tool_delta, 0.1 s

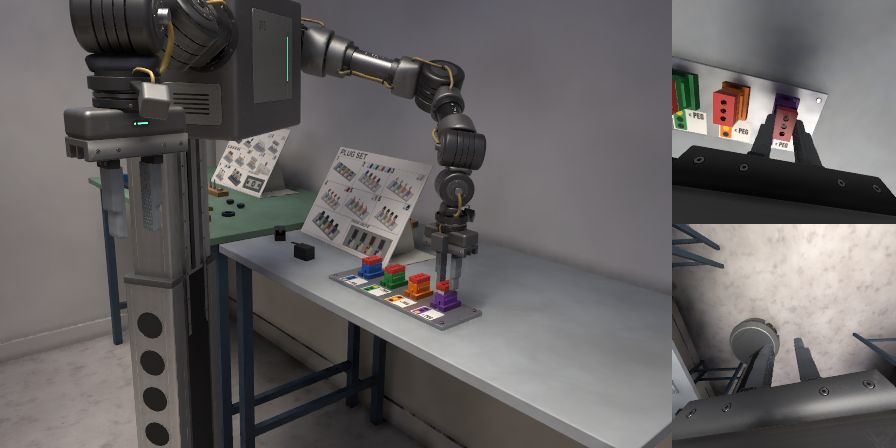R -211 161 590, 0 100 1, -65 0 -76, 28. L 250 435 1160, 1 100 0, 63 0 -78, 25. Base. Camera 503, 1 26 97, 100 -2 0

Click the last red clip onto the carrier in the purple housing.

R500500500 L500500505500500500475 B500500500
